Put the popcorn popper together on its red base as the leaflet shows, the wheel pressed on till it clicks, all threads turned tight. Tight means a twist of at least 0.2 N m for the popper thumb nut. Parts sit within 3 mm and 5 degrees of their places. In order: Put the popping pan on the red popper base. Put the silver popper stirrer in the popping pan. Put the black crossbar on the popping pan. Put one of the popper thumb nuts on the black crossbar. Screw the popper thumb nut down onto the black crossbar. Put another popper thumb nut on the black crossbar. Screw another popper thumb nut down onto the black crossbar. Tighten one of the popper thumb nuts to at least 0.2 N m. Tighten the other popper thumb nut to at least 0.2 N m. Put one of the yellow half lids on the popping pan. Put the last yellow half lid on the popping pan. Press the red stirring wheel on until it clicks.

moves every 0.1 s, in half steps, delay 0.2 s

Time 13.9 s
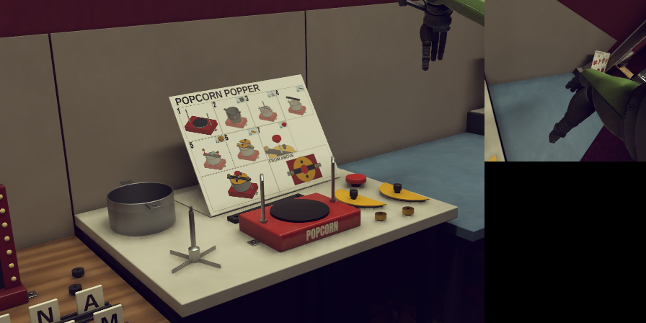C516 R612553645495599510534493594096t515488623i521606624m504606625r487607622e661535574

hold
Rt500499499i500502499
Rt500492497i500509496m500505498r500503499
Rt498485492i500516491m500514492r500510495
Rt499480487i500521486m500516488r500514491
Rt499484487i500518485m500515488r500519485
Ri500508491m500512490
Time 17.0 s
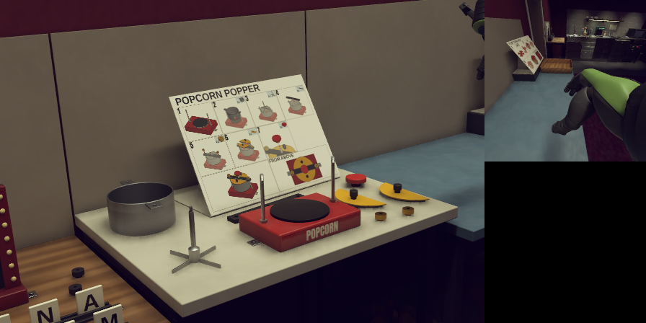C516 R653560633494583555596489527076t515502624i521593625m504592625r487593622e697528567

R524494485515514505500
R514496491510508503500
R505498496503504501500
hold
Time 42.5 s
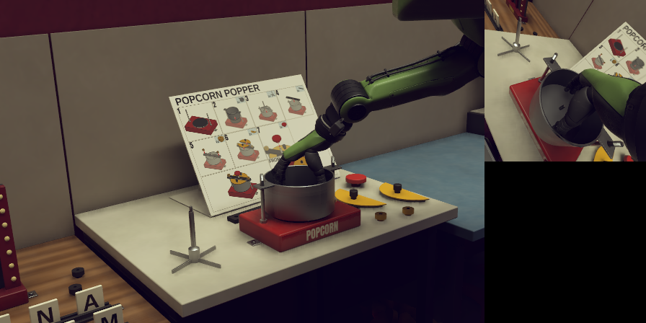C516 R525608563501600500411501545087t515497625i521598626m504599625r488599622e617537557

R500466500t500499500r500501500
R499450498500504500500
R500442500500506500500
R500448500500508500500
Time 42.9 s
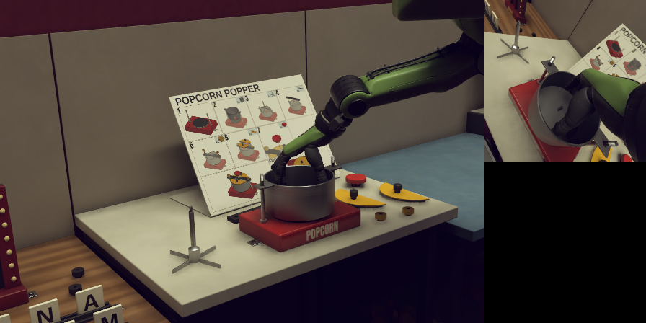C516 R525604563501600500411501546092t515493625i521600626m504600625r488600622e618535560

R500460500500506500500
R499478498500504500500
R499492498
hold
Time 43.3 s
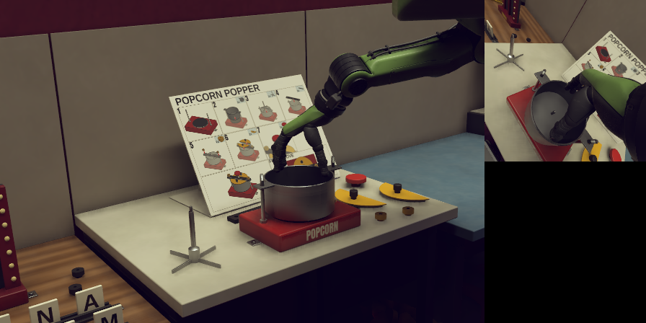C516 R525594563501600500413501550092t515493625i521600626m504600625r488601622e618530567

hold
R500500500
Ri500501500r500499500
Rt500498499i501503499m501502500r500481499
Rt500496499i502504499m502504500r501451483
Rt500495499i503504499m502505500r502444458
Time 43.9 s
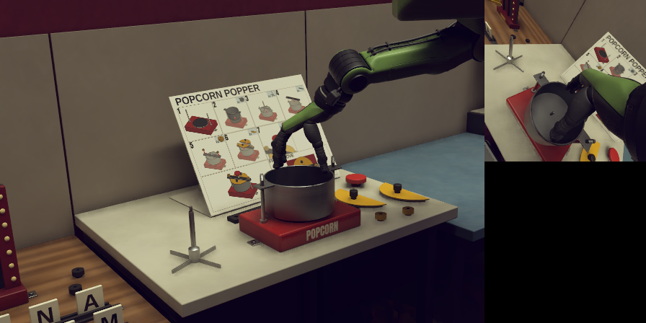C516 R525593563501600500414501550093t515493624i521602625m504601625r488595622e617530567

Rm501504500r502465451
Ri501502499r502488467
hold
Rr500500494
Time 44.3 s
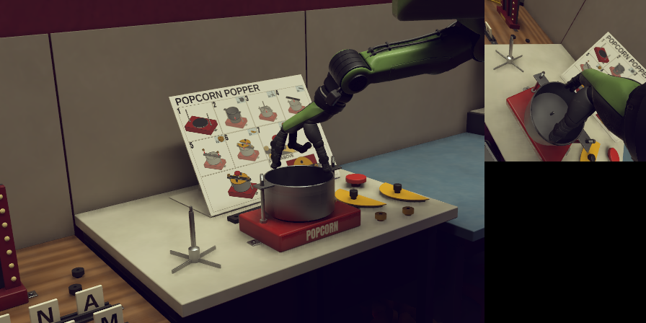C516 R525593563501600500414501550096t515488623i524605625m506605625r490540576e617530567

hold
hold
Rr500500499
hold
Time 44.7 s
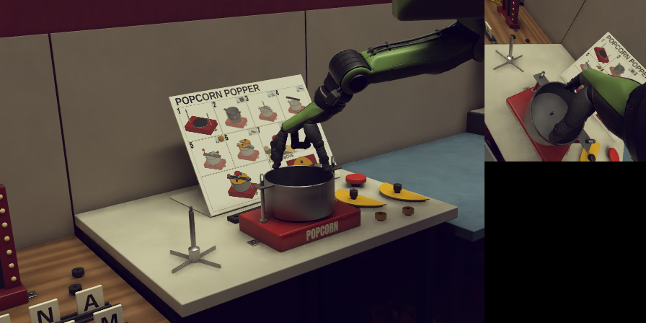C516 R525593563501600500414501550096t515488623i524601626m506606625r490540566e617530567

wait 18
R504486505501506497500t500511501i500496500m500493500
R505470507499514498500t500516501i500491500m500488500
R489460489494516507500t500514501m500488500
R468462465487512516500t500512500i500496498m500488500
R450470446484504525500t500513500i500493499m500488500
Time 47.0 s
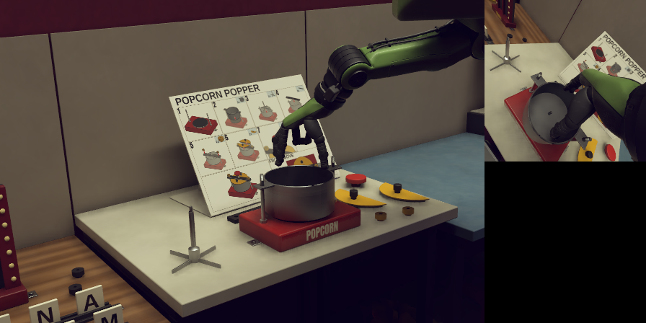C516 R525590564502600500416502554084t515498624i523596627m506599625r490540566e617528570

R439482440483496530500t500513500i500490500m500488500
R434488439484492532500t500511500i500489500m500488500
R434492444487492533500t500509500i500489500m500488500
R432492449489492534500t500508500i500489500m500489500
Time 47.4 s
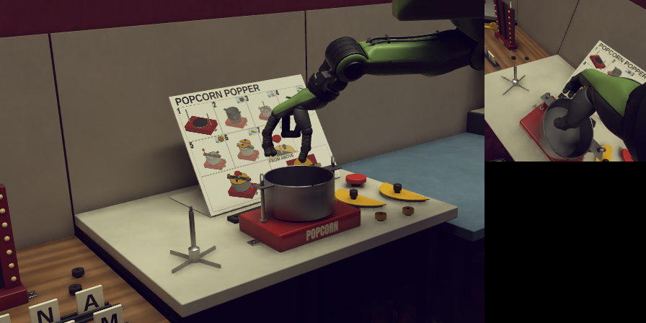C516 R516583554486598489418495557056t515514625i523586626m506583625r490540566e616535562

R431492451492492535500t500502500i500489500m500495500
R431494453492494537500t500503500i500494500m500496500
R434498456494496536500t500504499i500498499m500497499
R440506460497498533500t501516496i500494498m500491497r500500498
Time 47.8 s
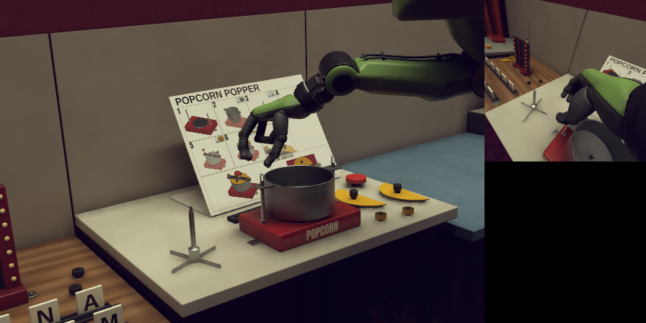C516 R499581541461590479418477553032t515523625i523570626m506570625r490540566e611548540

R445514467499500530500t500504499i500497499m500498499r500500499
R453528473499500526500t500508498i500494499m500496499r500501498
R466538477501502519500t499492502i500503501m500505502r500500501
R479544484500502511500
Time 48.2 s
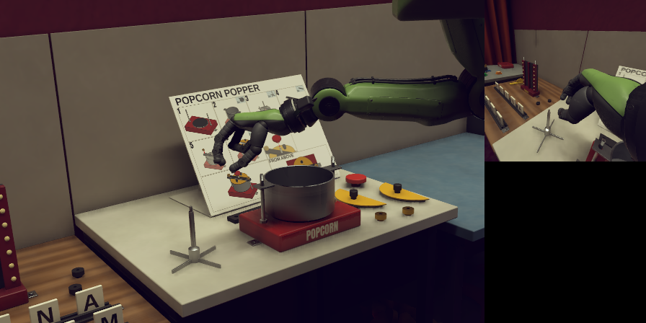C516 R487582534444579476424462553016t516533622i523565624m506564623r490540565e606552528

R491542493500500506500
R497526499
R500510500500500500500
hold
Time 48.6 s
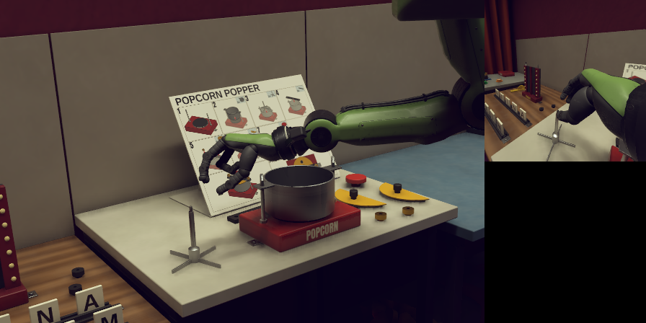C516 R481591530436573477429454553027t515526624i523568625m506569625r490540566e601554521

hold
R492504501504498494500
R482510503510496488500
R474512503514494480500
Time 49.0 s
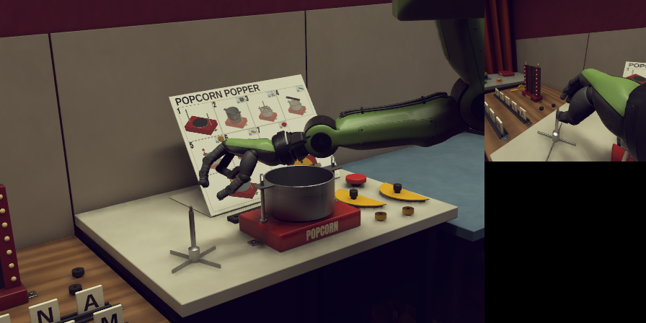C516 R481592530436574477428455553028t515526624i523568625m506569625r490540566e600554521

R469510503519492476500
R468508501520490473500
R470506500519488471500
R475502501519486471500
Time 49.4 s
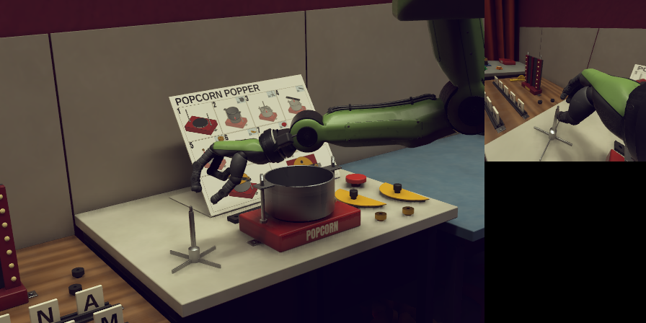C516 R476594531449584484420460545028t515526624i523568625m506569625r490540566e592557520

R477500500519484471500
R480498499517484472500
R482496498517482472500
R486494497515480473500
